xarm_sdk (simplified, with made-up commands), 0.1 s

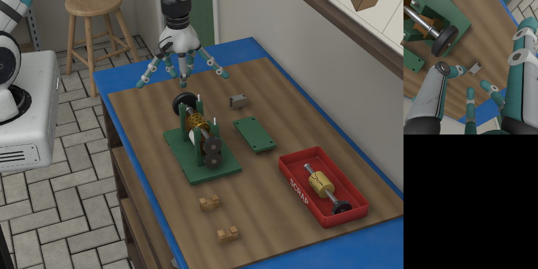R 442 398 127, -2 0 -100, -3 100 0, 40, tips 0 -28 147, 110 -36 131, 17 23 147, -17 22 147, -110 -35 132. Base. Camera 362 -1067 986, 7 81 -58, 99 -12 -6
arm.set_servo_cartesian([441.6, 398.5, 127.3, -179.8, -0.9, -178.5])
arm.set_gripper_position(218)
arm.move_thumb(0.0, -28.4, 146.5)
arm.move_index(110.4, -35.9, 131.5)
arm.move_middle(16.8, 23.0, 146.7)
arm.move_ring(-16.7, 22.3, 146.6)
arm.move_little(-109.5, -35.5, 132.2)
base.move(0.0, 0.0, 0.0)

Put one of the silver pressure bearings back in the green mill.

arm.set_servo_cartesian([438.5, 418.2, 99.9, -179.8, -0.3, -169.5])
arm.set_gripper_position(220)
arm.move_thumb(0.0, -28.5, 146.5)
arm.move_index(113.0, -37.0, 128.7)
arm.move_middle(16.9, 23.4, 146.9)
arm.move_ring(-17.0, 22.6, 146.7)
arm.move_little(-113.9, -36.8, 127.8)
base.move(0.0, 0.1, 0.0)
